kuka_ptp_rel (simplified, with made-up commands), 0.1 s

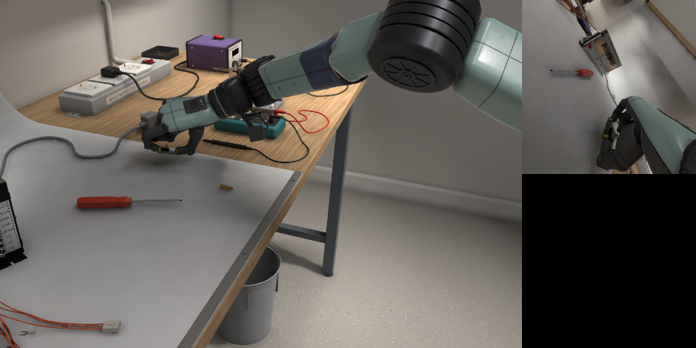R joints 123 -67 129 68 -58 -58 50, 626 501 33, 42 34 -84, -6 94 35, 21, tips 16 21 107, 17 70 108, 6 44 67, -10 42 60, -21 40 54. Camera -217 692 448, 80 -37 -48, -42 -91 2

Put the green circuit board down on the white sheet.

PTP_REL {A1 0.05, A2 -0.30, A3 0.08, A4 0.76, A5 3.30, A6 -0.81, A7 2.54}
GRIP(18.0)
